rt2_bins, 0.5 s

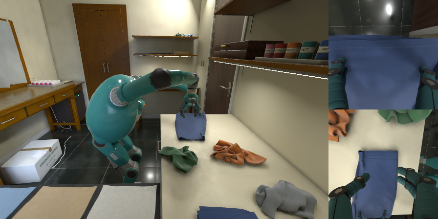R 499 -203 968, -1 0 -100, -100 0 1, 59, tips 0 -39 145, 12 38 147, -12 38 147. L 591 157 813, 0 1 -100, 100 -7 0, 126, tips 0 87 139, 12 -86 141, -12 -87 141. Base. Camera 300 -1097 1347, 3 93 -36, 100 -3 1

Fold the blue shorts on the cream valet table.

0 128 128 128 128 128 128 133 128 128 128 128 128 128 128 128 128 128 135 128 128 128 128 0 128 128 128 128 128 128 128 128 128 128 128 128
